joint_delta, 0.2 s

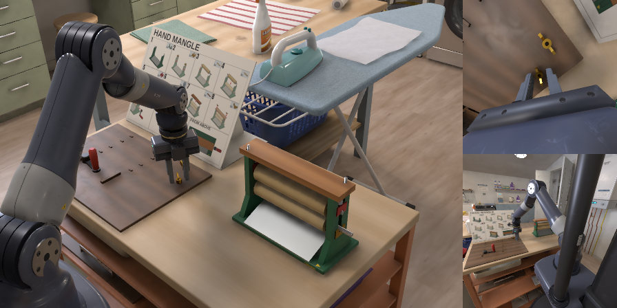R joints -21 53 74 0 54 -41, 551 186 28, 0 0 -100, 88 -47 0, 28. Torso joints 525. Base. Camera -169 -763 860, 58 60 -55, 70 -71 -4

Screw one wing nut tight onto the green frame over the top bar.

R500506501500493500500 B500500500
